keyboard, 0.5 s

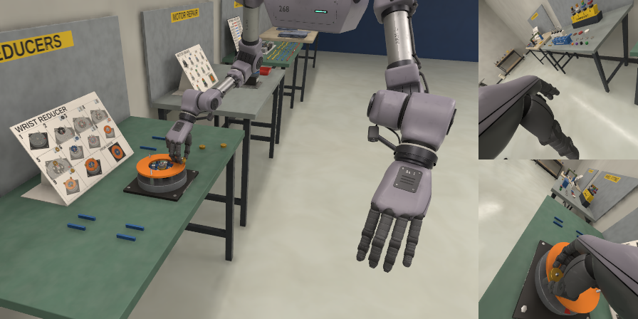R -197 597 1152, 0 100 0, -49 0 -87, 24, tips 15 27 124, 22 67 125, 5 66 125, -11 40 66, -27 37 59. L 251 392 474, 0 100 0, 57 0 82, 96, tips 15 12 123, 26 -105 124, 5 -106 125, -16 -106 122, -40 -102 103. Base. Camera 692, 1 46 89, 100 -3 0

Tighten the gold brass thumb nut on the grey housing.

R> s1 e17 x20 thumb 2 23 -8 index -1 -11 -3 middle 0 -12 -5 ring 0 0 -2 little 0 0 -1
